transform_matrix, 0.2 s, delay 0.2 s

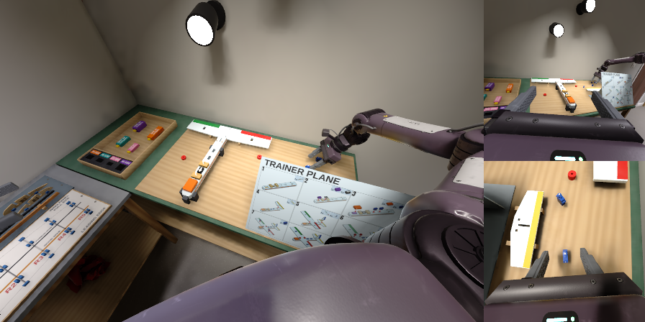R 462 -505 73, 24 44 -87, 88 -48 0, 61. L 449 397 328, 48 -88 -7, -87 -48 10, 110. Base. Head -20 50. Camera 126 -27 659, 60 -22 -77, -35 -94 0
right matrix: 0.420 0.876 0.238 0.462 0.759 -0.482 0.437 -0.505 0.497 -0.003 -0.868 0.073; gripper: 0.061
left matrix: 0.126 -0.871 0.475 0.449 -0.012 -0.481 -0.877 0.397 0.992 0.105 -0.071 0.328; gripper: 0.110
base: 0.000 0.000 0.000
head: -0.356 0.879

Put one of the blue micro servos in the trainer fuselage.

right matrix: 0.429 0.868 0.251 0.463 0.754 -0.497 0.430 -0.503 0.498 0.005 -0.867 0.053; gripper: 0.030
left matrix: 0.126 -0.871 0.476 0.449 -0.011 -0.481 -0.877 0.397 0.992 0.105 -0.070 0.328
